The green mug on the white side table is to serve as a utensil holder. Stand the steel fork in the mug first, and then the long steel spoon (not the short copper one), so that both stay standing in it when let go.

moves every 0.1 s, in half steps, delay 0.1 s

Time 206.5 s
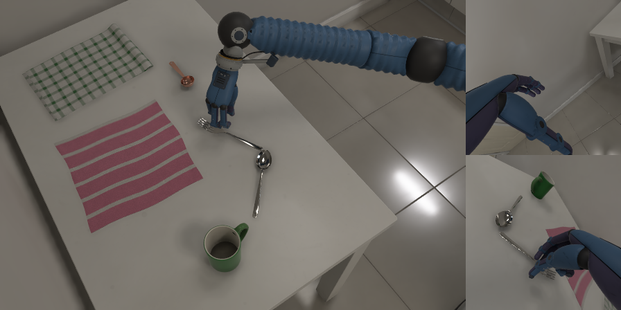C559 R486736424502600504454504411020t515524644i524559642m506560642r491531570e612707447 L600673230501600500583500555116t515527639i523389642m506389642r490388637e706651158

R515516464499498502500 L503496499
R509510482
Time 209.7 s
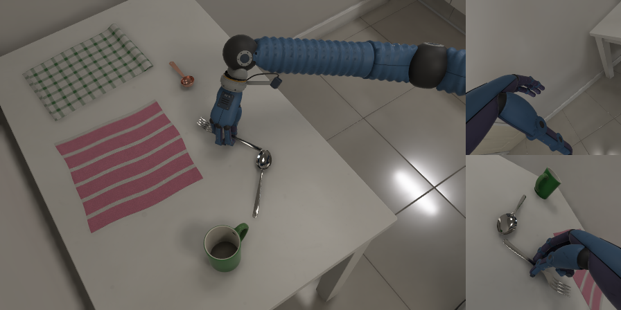C559 R488745417501600502453503412009t514528644i524552642m506551642r491531570e614713447 L600673230500600500583500555116t515527639i523389642m506389642r490388637e706651158

Rt501500500i500496500m500501500
Rt500501500i499500500m500499499
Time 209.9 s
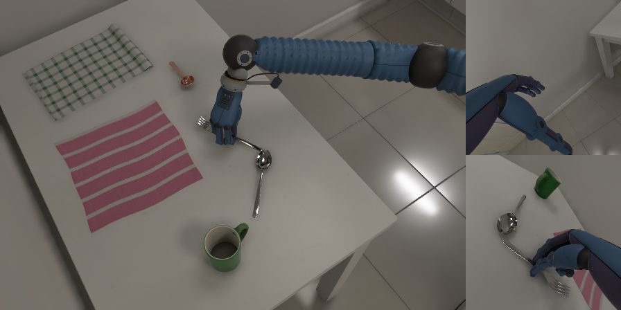C559 R488745417501600502453503412007t514528644i524551642m506549643r491531570e614713447 L600673230500600500583500555116t515527639i523389642m506389642r490388637e706651158

Rt501507500i499498499m500497498r500500499
Rt501514499i498496498m500493497r500500496
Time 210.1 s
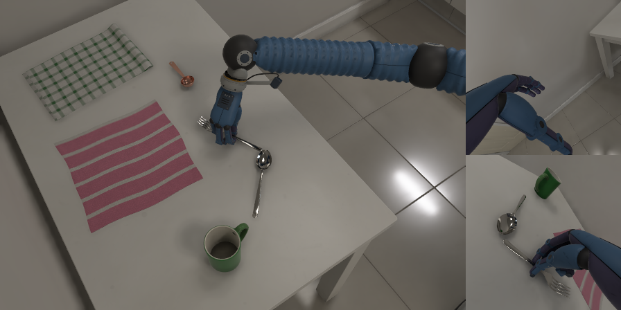C559 R488745417501600502453503412007t515527644i524550642m506550642r491531570e614713447 L600673230500600500583500555116t515527639i523389642m506389642r490388637e706651158

Rt501519499i499494497m500492496
Rr500500496
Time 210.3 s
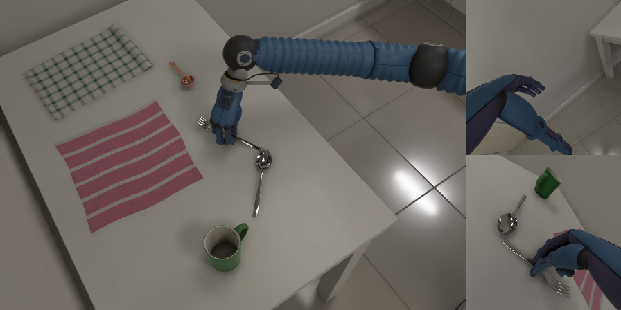C559 R488745417501600502453503412006t515529644i523550642m506549642r491531569e614713447 L600673230500600500583500555116t515527639i523389642m506389642r490388637e706651158

Ri499493498m499492496r500501496
hold
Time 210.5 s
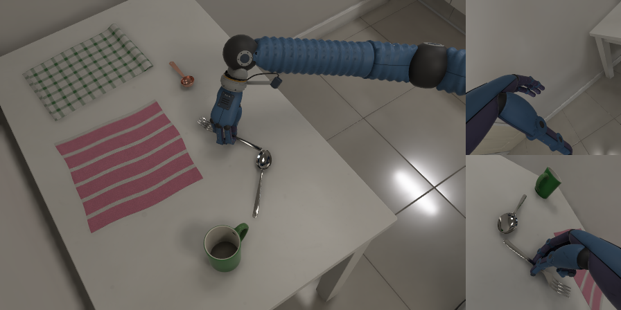C559 R488745417502600503453503412004t514529644i524549641m507548642r491531566e614713447 L600673231500600500583500555116t515527639i523389642m506389642r490388637e706651158

Rr500501497
Rr500501497
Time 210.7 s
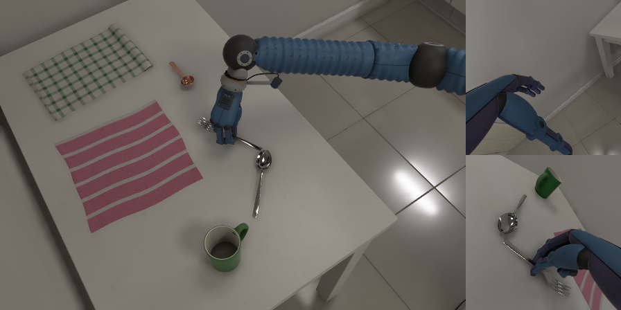C559 R488745417502600503453503412004t514530644i524549641m506548642r491532564e614713447 L600673230500600500583500555116t515527639i523389642m506389642r490388637e706651158

hold
Rr500501497
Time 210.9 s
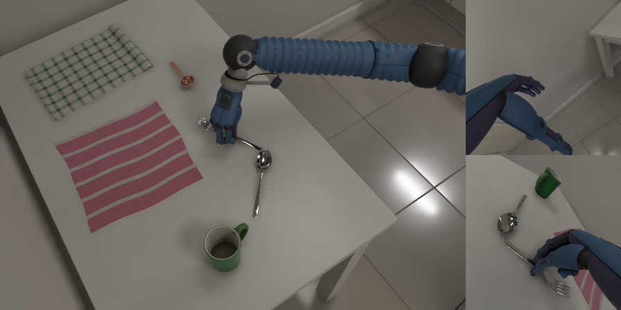C559 R488745417502600503453503412004t514529644i524549641m506548642r491533562e614713447 L600673230500600500583500555116t515527639i523389642m506389642r490388637e706651158

hold
R503502499i498494498r500501498
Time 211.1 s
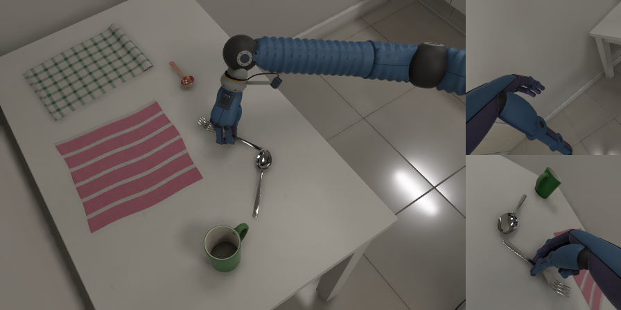C559 R488745417502600503453503412004t514529644i524549641m506548642r491533560e614713447 L600673230500600500583500555116t515527639i523389642m506389642r490388637e706651158

R503488499
R503470495498502499500r500502499
